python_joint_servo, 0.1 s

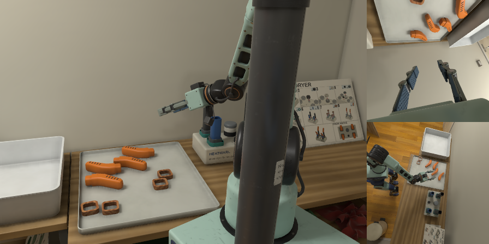R joints 48 28 16 123 107 42 36, 596 -147 247, 84 28 -46, -27 96 9, 63. Torso joints 419. Base. Camera -317 415 608, 77 -52 -35, -56 -83 1
arm.servo_j([0.842, 0.482, 0.278, 2.145, 1.866, 0.734, 0.624])
arm.gripper.move(0.063)
torso.move(0.419)
base.move(0.000, 0.000, 0.000)

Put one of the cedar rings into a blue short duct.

arm.servo_j([0.788, 0.453, 0.289, 2.118, 1.632, 0.667, 0.809])
arm.gripper.move(0.067)
